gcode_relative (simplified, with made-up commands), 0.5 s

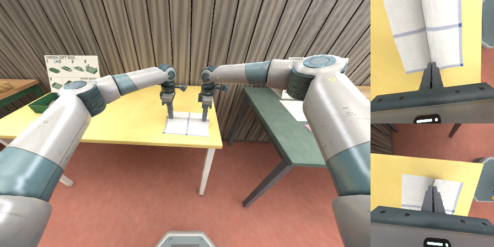R 706 -114 41, 0 0 -100, -99 12 0, 2. L 731 85 42, 0 0 -100, -99 12 0, 2. Base. Head 0 41. Camera 141 0 508, 75 0 -66, 0 -100 0

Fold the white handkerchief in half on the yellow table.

T1 G91 G1 X5.2 Y-1.6 Z15.0 A0.2 B0.1 C0.0 S0.0
T2 G91 G1 X5.3 Y-0.9 Z15.4 A0.0 B0.0 C0.0 S2.7
